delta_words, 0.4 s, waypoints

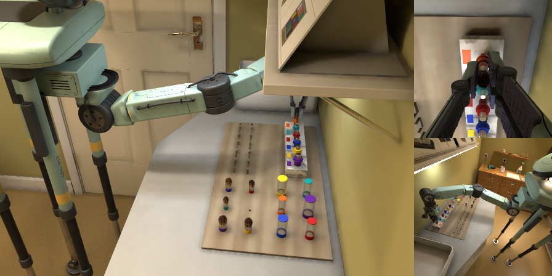R 298 768 1245, 0 100 1, 99 0 -14, 11. Base. Camera 868, -2 57 82, 100 3 0

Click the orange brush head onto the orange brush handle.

R down 13 tipnear 1 close 4 B500500500
